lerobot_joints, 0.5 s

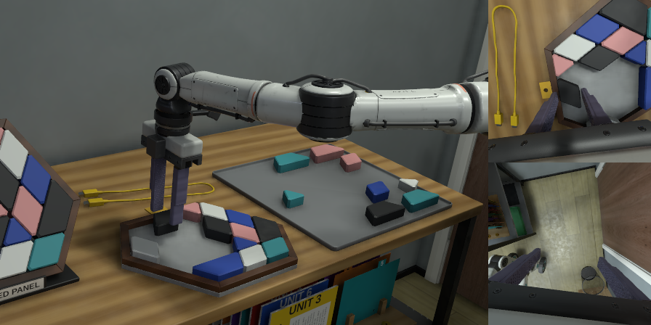R joints -40 125 36 75 118 -88 6, 484 -473 226, 0 0 -100, 0 -100 0, 128. L joints 63 84 -70 56 -89 84 -100, 349 708 45, 0 -1 -100, -95 -32 1, 53. Torso joints 330. Base. Camera -821 1101 692, 83 -39 -39, -37 -92 11
{"right_j1.pos": -40.2, "right_j2.pos": 124.9, "right_j3.pos": 35.9, "right_j4.pos": 74.9, "right_j5.pos": 117.6, "right_j6.pos": -87.9, "right_j7.pos": 6.4, "right_grip.pos": 100, "left_j1.pos": 63.4, "left_j2.pos": 84.1, "left_j3.pos": -69.7, "left_j4.pos": 55.7, "left_j5.pos": -88.5, "left_j6.pos": 83.8, "left_j7.pos": -100.3, "left_grip.pos": 41, "t1.pos": 329.5, "forward.pos": 0.0, "left.pos": 0.0, "turn_left.pos": 0.0}

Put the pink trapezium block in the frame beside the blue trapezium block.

{"right_j1.pos": -40.2, "right_j2.pos": 124.9, "right_j3.pos": 35.9, "right_j4.pos": 74.9, "right_j5.pos": 117.6, "right_j6.pos": -87.9, "right_j7.pos": 6.4, "right_grip.pos": 100, "left_j1.pos": 66.3, "left_j2.pos": 84.1, "left_j3.pos": -66.7, "left_j4.pos": 67.5, "left_j5.pos": -91.8, "left_j6.pos": 89.0, "left_j7.pos": -88.3, "left_grip.pos": 45, "t1.pos": 329.5, "forward.pos": -0.2, "left.pos": 0.0, "turn_left.pos": 0.0}
